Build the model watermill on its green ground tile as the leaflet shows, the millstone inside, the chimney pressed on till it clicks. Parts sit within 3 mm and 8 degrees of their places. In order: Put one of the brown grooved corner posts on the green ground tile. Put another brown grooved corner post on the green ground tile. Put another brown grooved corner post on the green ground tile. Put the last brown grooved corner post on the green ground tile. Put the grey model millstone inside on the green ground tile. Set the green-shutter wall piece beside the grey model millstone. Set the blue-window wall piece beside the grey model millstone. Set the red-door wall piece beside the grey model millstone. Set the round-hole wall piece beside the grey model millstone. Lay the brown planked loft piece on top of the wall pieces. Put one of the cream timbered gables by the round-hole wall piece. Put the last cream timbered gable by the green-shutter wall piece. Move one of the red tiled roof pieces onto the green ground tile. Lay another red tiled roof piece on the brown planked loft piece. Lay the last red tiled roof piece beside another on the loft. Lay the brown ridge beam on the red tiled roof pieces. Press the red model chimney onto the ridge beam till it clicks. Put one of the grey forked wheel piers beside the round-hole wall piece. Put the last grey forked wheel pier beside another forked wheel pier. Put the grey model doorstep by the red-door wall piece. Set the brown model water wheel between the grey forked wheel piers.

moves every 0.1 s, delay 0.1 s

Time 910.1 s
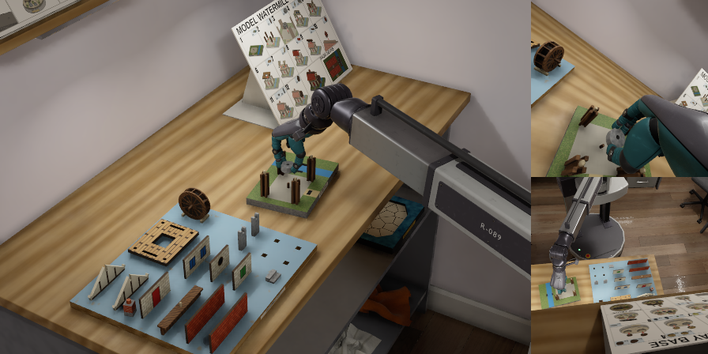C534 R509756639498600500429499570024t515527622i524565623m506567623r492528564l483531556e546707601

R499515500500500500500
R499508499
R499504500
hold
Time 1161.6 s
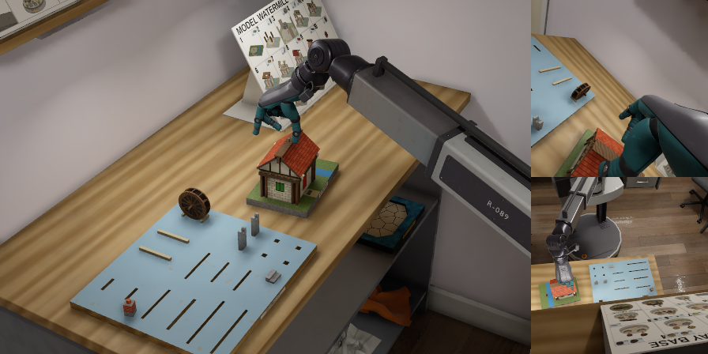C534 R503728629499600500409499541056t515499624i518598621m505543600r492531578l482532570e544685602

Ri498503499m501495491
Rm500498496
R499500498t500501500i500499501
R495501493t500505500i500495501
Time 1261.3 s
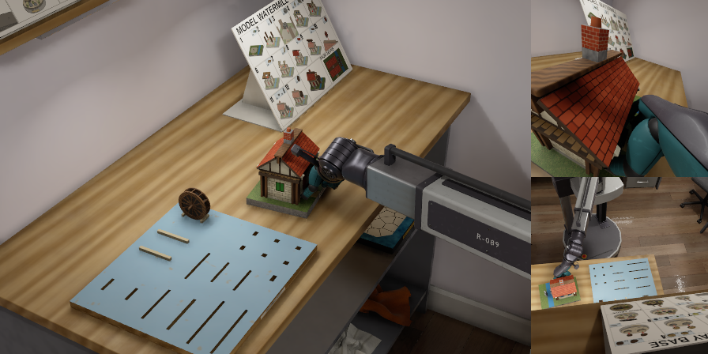C534 R522769634458590515537502593008t518527604i518568605m507533570r492529564l483531557e551725580

R513497494
R513498494
R512498495
R507499497
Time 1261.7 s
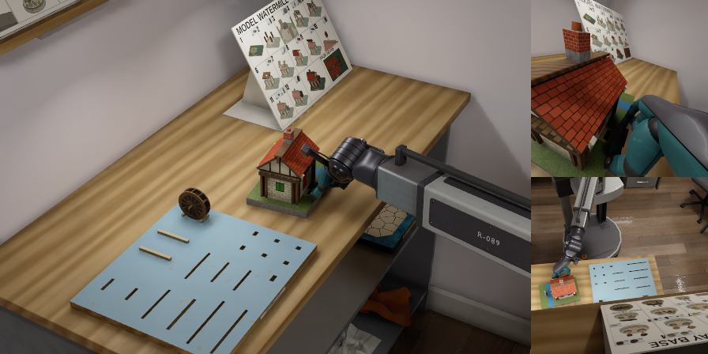C534 R527768631458589515537502593008t518527604i518568605m507533570r492529564l483531557e557724578

hold
hold
hold
hold
hold
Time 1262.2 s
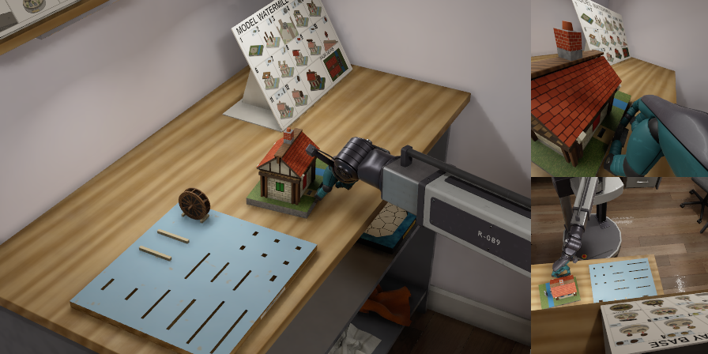C534 R529768630458590515537502593008t518527604i518568605m507533570r492529564l483531557e558723577

hold
R499500501
R497501501
R495501502
R494501502
R494501502
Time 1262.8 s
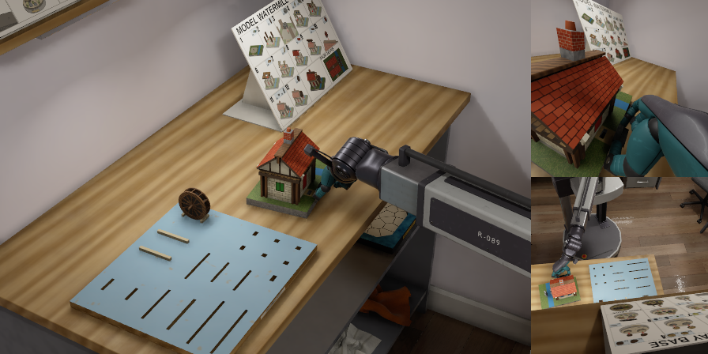C534 R528768631458590515537502593008t518527604i518568605m507533570r492529564l483531557e557723577

R494501502
R495501502
R495500502500501501500
R495500502
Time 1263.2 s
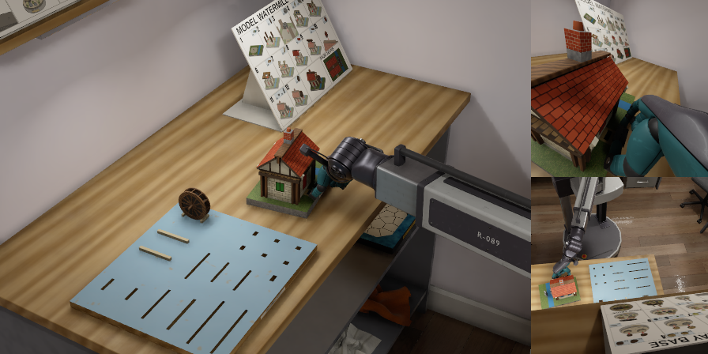C534 R526768632458590515537502593008t518527604i518568605m507533570r492529564l483531557e555724578

R494501502
R494501502
R494501502
R495501503
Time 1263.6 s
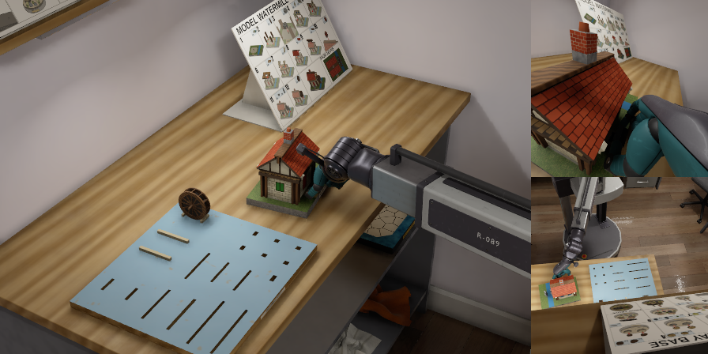C534 R523768633457589515537502593008t518527604i518568605m507533570r492529564l483531557e554724579

R495501502
R494501502
R494501502
R496501502
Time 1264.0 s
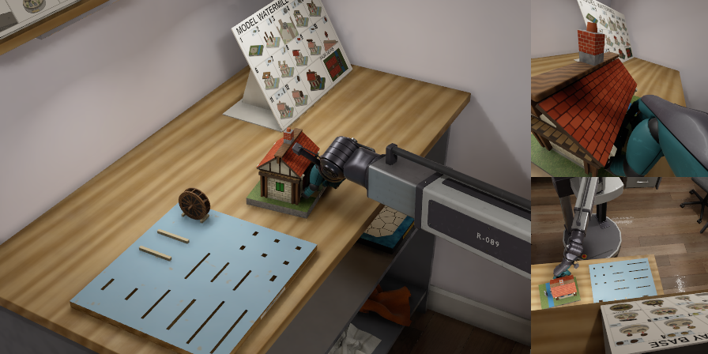C534 R521769633457589515537502593008t518527604i518568605m507533570r492529564l483531557e552724580

hold
R499501500
hold
R499501500
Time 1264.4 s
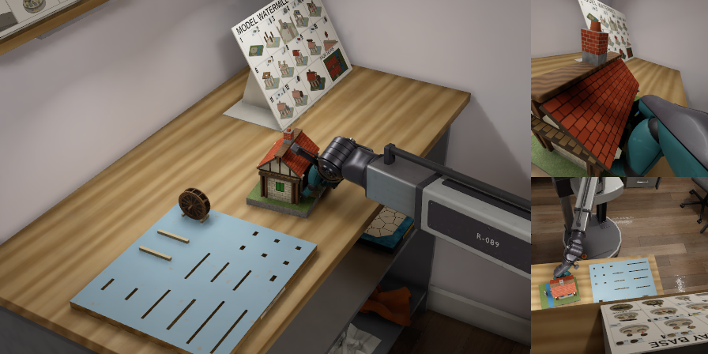C534 R521769634457589515537502593008t518527604i518568605m507533570r492529564l483531557e551725581

R499502500
hold
R499501500t499506496i501494498
R500501500
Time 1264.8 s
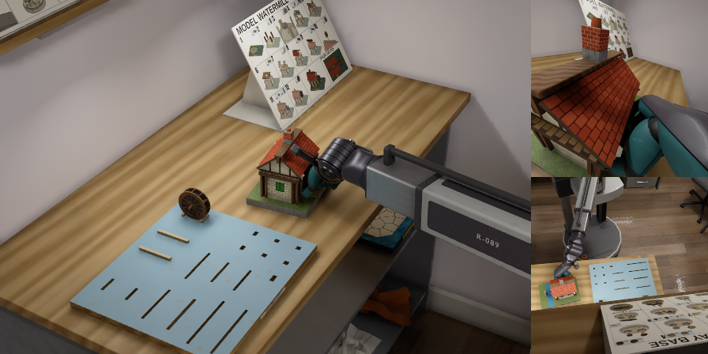C534 R521770634457589515537502593008t518527604i518568605m507533570r492529564l483531557e551725581

R500502500
R499500500
hold
hold
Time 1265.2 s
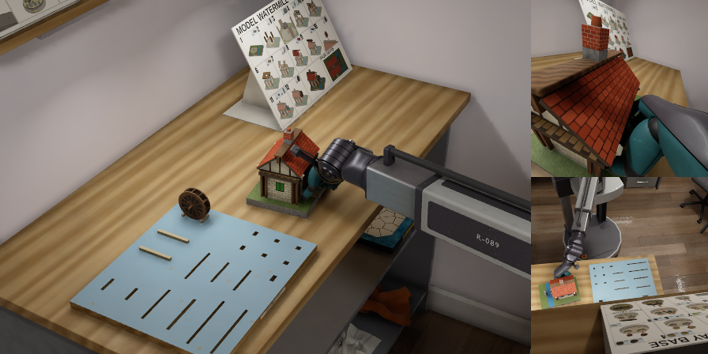C534 R521770634457589515537502593008t517528603i518568606m507533570r492529564l483531557e551725581

hold
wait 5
Rt501505498i501492497
hold
R500501501
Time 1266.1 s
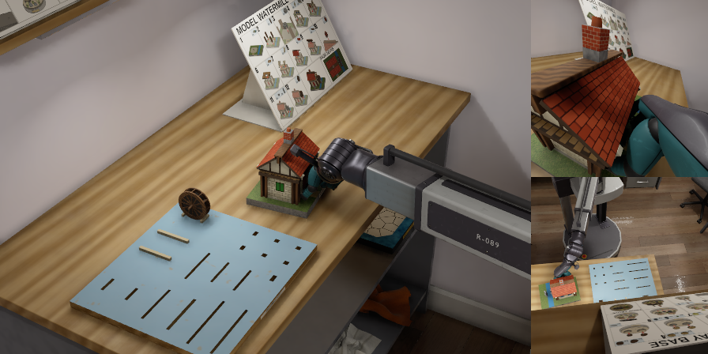C534 R521770634457589515537502593008t517528603i518568606m507533570r492529564l483531557e551725581

hold
R499502500
R499500500
hold
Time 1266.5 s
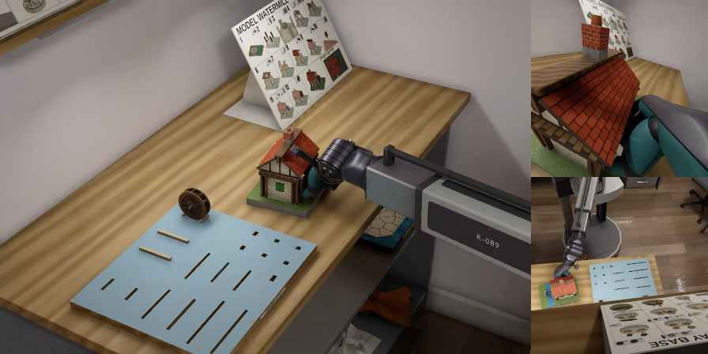C534 R521770634457589515537502593008t518527604i518568606m507533570r492529564l483531557e551725581

hold
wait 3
R499499500
R499497500
hold
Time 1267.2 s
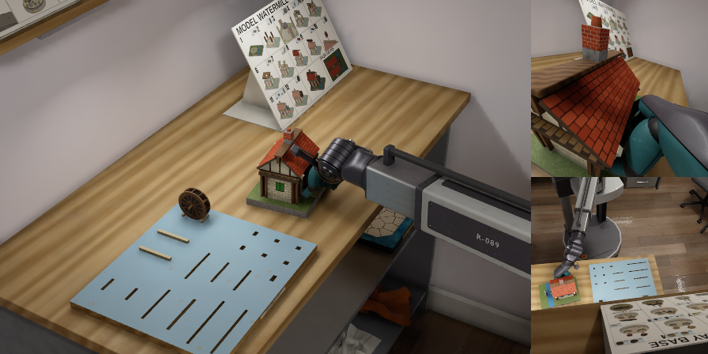C534 R521770634457589515537502593008t518527604i518568606m507533570r492529564l483531557e551725581

hold
hold
R500500500499500500500
hold
R499501500
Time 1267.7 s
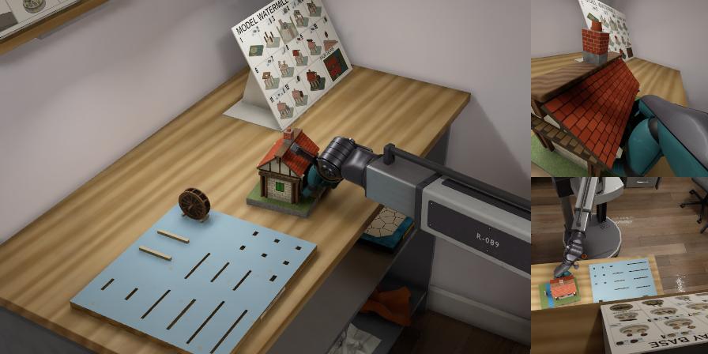C534 R521769634457589515537502593008t518527604i518568606m507533570r492529564l483531557e551724581

hold
R499502500
hold
R499502500
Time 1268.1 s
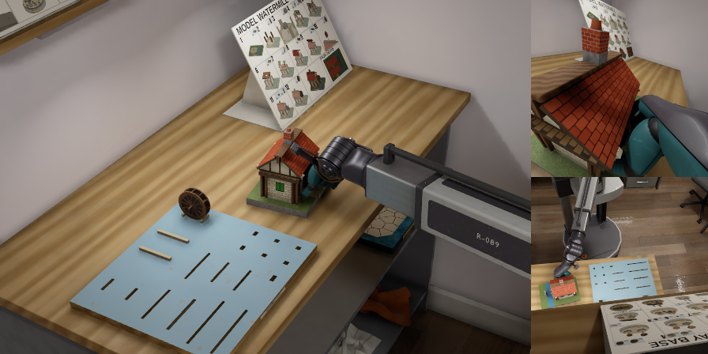C534 R521769634457589515537503593008t518527604i518568606m507533570r492529564l483531557e551725581

hold
R499501500
R499501500
R499502500
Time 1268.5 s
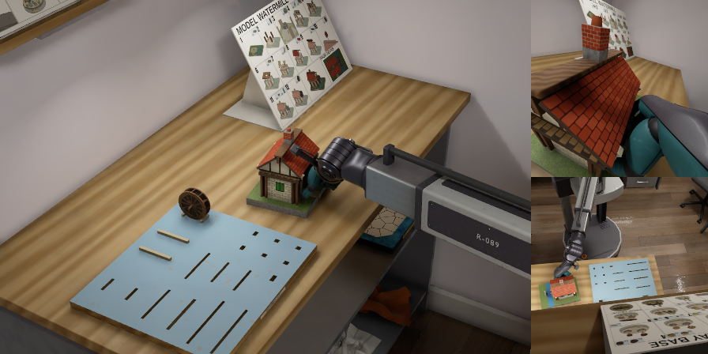C534 R520770634457589515537503593008t518527604i518568606m507533570r492529564l483531557e551725581

R499504500
R499504500
R500504500
hold
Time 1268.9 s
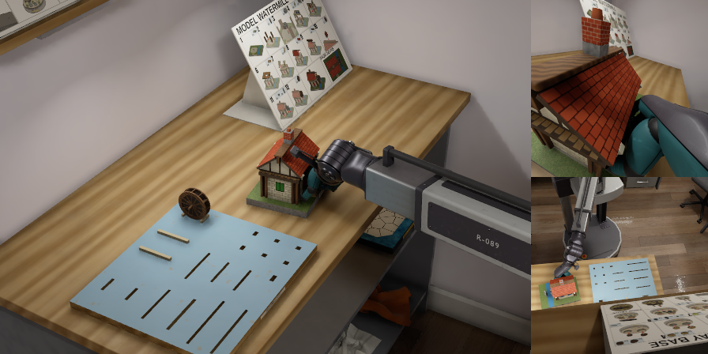C534 R520771634457589515537503593008t518527604i518568606m507533570r492529564l483531557e551726581

R499500500
hold
hold
hold
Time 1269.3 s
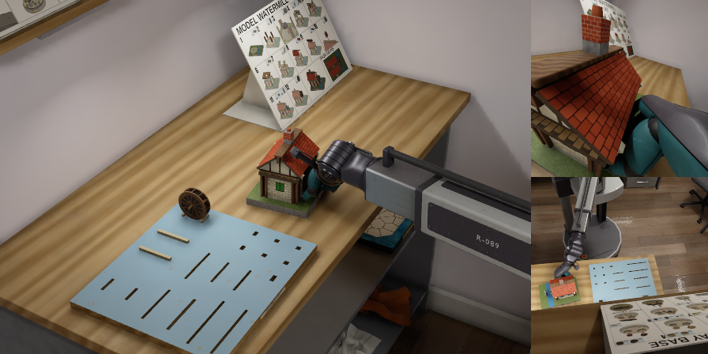C534 R520771634457589515537503593008t518527604i518568606m507533570r492529564l483531557e551726581

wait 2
Rt500505498
Rt500502499i500496499r500500499
Rt500499500i500501500r500500501l500500501
Rr499500500l499500500
Rt500499500i500501500r500500499l500500499
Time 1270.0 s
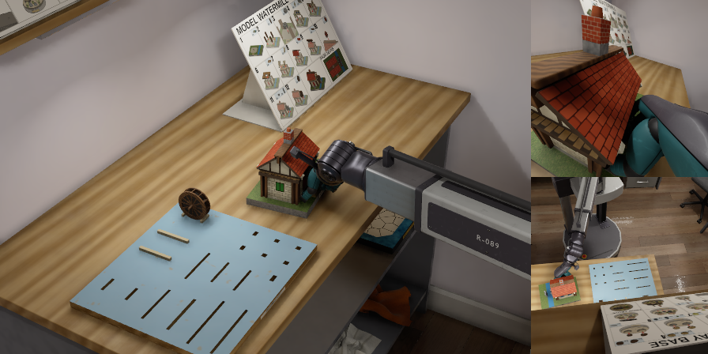C534 R520771634457589515537503593009t518527604i518569606m507533570r493529565l483531557e551726581

Rt500499500i500501500r500500499l501500500
Rt500498500i500502500l501500500
Rt500496501i500504500
Rt499497500
